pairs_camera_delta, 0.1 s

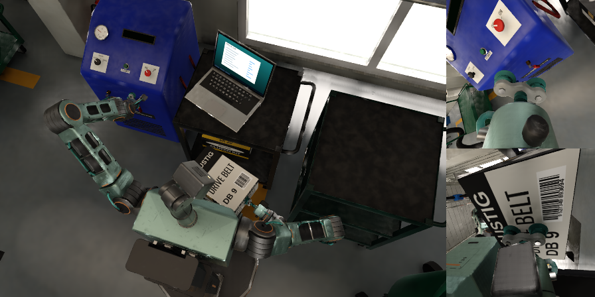R 108 241 1676, -79 -61 8, -11 27 96, 0. L -412 -222 1654, -1 -37 93, 27 89 36, 40. Camera 2262, -5 -39 -92

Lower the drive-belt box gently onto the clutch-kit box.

R: position x=+1 y=+7 z=+19 rotation rx=+1.4 ry=-1.8 rz=+0.9 | L: position x=+1 y=+9 z=+20 rotation rx=+0.0 ry=-0.1 rz=+0.0
